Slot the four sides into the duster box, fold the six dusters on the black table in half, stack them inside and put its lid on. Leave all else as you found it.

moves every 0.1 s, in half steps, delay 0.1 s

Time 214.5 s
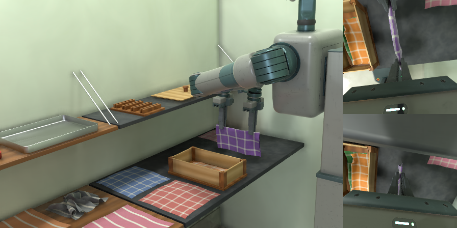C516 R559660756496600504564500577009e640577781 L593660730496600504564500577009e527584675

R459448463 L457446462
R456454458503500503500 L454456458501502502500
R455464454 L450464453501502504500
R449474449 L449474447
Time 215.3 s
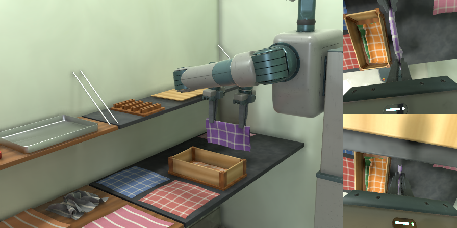C516 R545649743494600506564499576009e622575777 L578649716493600506564500576009e510578664

R446496438 L444496436
R447496440501500504500 L444496436501500502500
R450496443 L447496440
R453496446 L452496444
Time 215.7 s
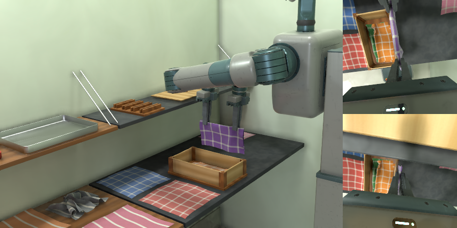C516 R536649734493600506565500576009e612576773 L569649706493600506564500577009e502577656

R461496454 L461498454
R470498466 L470498466
R484498479 L482498478
hold
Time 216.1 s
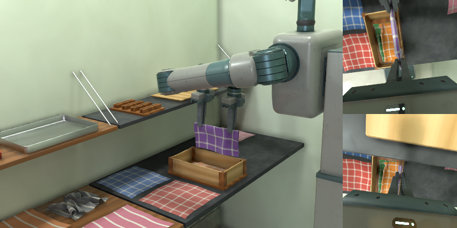C516 R530649727492599506564500576009e606577769 L563649700493600507564500577009e497577649

hold
hold
R501498498502500499500
hold
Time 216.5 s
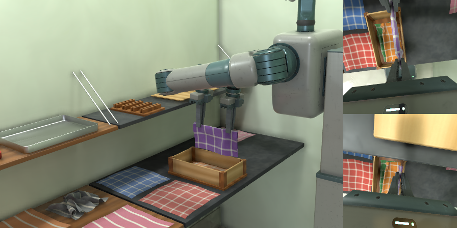C516 R530649726492599506564500576009e605577769 L562649699493600506564500577009e496577649

hold
hold
R499506498 L502508499
R502518499 L502520501501500502500
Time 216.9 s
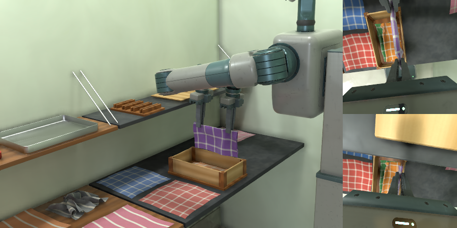C516 R530649726492599507564499576009e605577769 L562649699493600506564500577009e496577649

R502532501 L505534503
R503544503 L505546503502502501500e508524500
R505550505 L507552504
R508554506501500502500 L508554506
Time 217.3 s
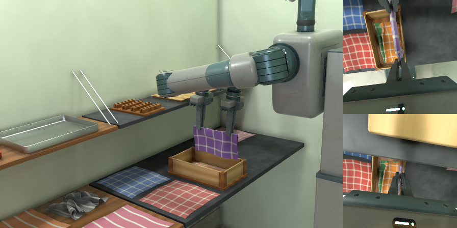C516 R530654727493599507565499576009e606580768 L562654699492599507565500576009e498580649

R510556506 L508556506
R508556506502500501500 L508556506502500499500
R505556503503500497500 L505556503503500497500
R499554498505500497500 L499554498507500496500
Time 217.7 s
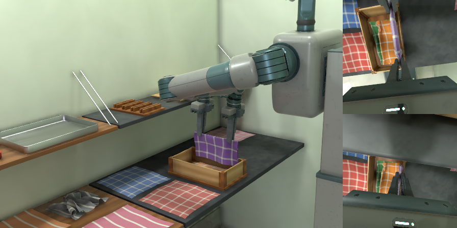C516 R531663728492599508565499576009e607585768 L564663701492599507565500576009e499586649

R493548487507500494500 L491550488507500494500
R484544477507500494500 L484544477509500494500
R480540470507500494500 L478540471507500494500
R475538467507500496500 L475538467507500494500e471520444
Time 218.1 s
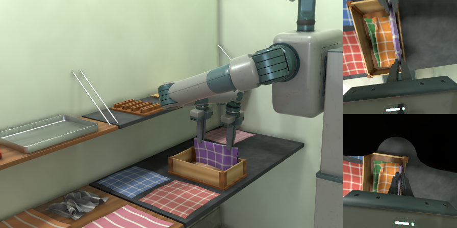C516 R530671727495599510564495576009e602589763 L562671699495599511565495576009e497592642

R475536467507500496500 L475538467507500494500e473518443
R473538468507500496500 L475538467507500494500
R475538467507500494500 L475538467507500494500
R475538467507500494500 L473538468
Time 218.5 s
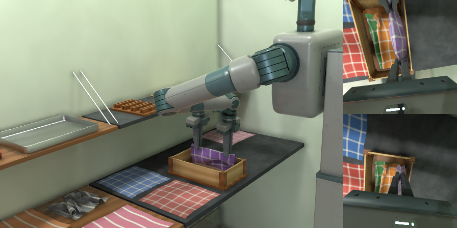C516 R526677722498599514564491576009e595592757 L558677694498599514565490576009e493595633

R474536465507500496500 L474540465505500497500
R474536465507500496500 L472538466507500496500
R474536465507500496500 L472536466507500494500
R472536466505500497500 L472534466507500494500
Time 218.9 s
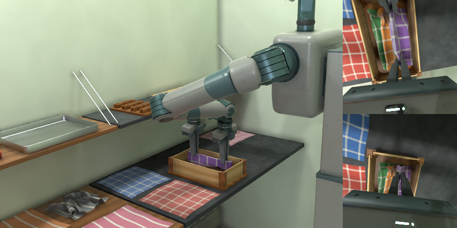C516 R521683717501598518564486576009e588595749 L554683689500598517564487575009e490598624

R472534466505500497500 L472534466507500494500e481508437
R472532466505500497500 L472534464507500496500
R474528465505500497500 L474530465505500497500
R475526469505500497500 L477526469505500497500
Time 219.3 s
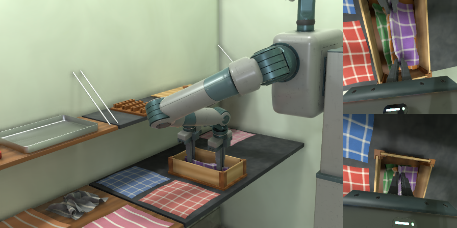C516 R517689712504598520564482575009e582598741 L549689684503598521564482575009e487600614

R481520474 L481520474503500497500
R485514481504500499500 L485514481
L493508487
R497502495
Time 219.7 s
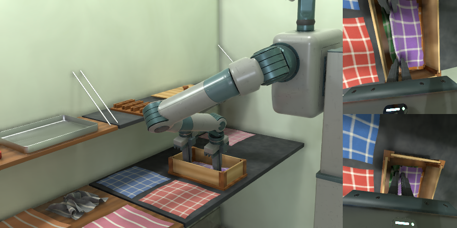C516 R513692707505597523563479575009e578600735 L546692680505597523564479574009e486601607

L501500498500500500500
hold
hold
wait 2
R504498501
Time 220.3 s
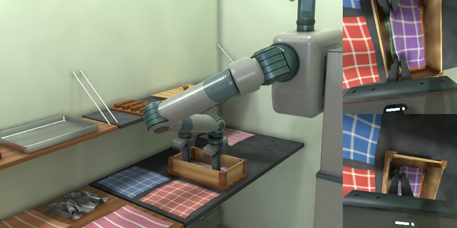C516 R513693707505597523563479575009e578600734 L546693680505597523564479574009e486601607

L505500503
R505498503
hold
hold
L502498499
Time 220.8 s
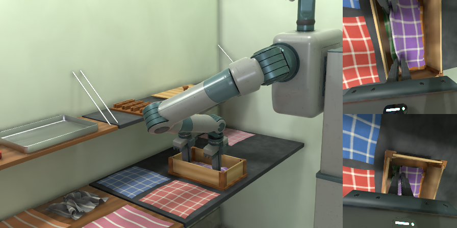C516 R513693707505597523563479575009e578600734 L546693680505597523564479574009e486601607

hold
hold
R502498499500500500513 L502498499500500500513
hold
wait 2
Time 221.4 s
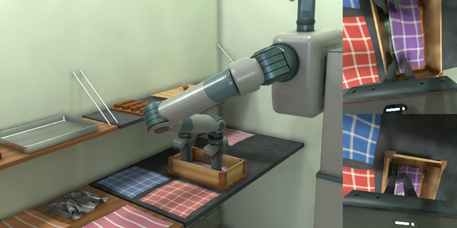C516 R513693707505597523563479575022e578600734 L546693680505597523563479574022e486601607

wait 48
R501486498 L501486498
R501474496 L500474494
R500456492 L499456490
R501442487500500500503 L501444487500500500503e482466496
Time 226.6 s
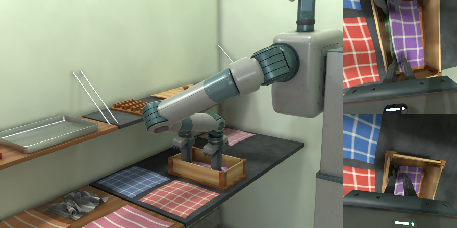C516 R513690707505597523563479575022e578598735 L546690679505597523563479574022e485600606

R502434485498500501500 L500434485499500502500e482460503
R505432486496500501503 L501432487497500503503e484458508
R505434488495500503500 L503434487495500503500e487458514
R506440490493500504500 L506440490493500504500
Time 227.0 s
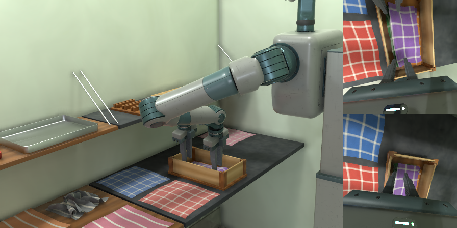C516 R513680704504598522563481575029e577593738 L545680677504597522564481575028e483594607

R506450492 L506452492
R505462495495500503500 L505464495495500503500
R505476497 L505476495
hold
